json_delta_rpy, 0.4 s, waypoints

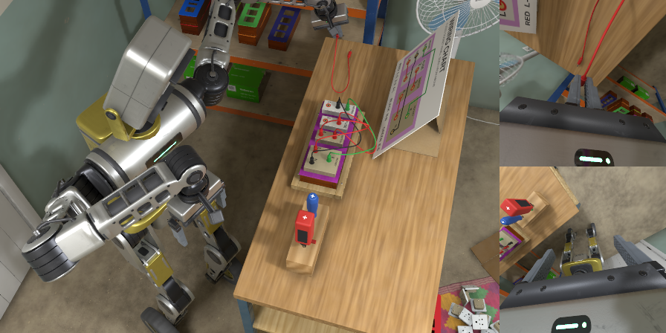R 330 -91 404, 0 0 -100, 0 -100 0, 110. L 62 774 143, 9 36 -93, -78 -56 -29, 9. Base. Camera 878 -436 1505, -42 39 -82, 75 66 -7

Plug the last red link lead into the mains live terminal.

{"right": {"position": {"x": 0.2, "y": 0.1, "z": -0.2}}, "left": {"position": {"x": 39.9, "y": -63.8, "z": 50.9}, "rotation": {"roll": -17.0, "pitch": -16.9, "yaw": 5.1}, "grip": 0.00}}
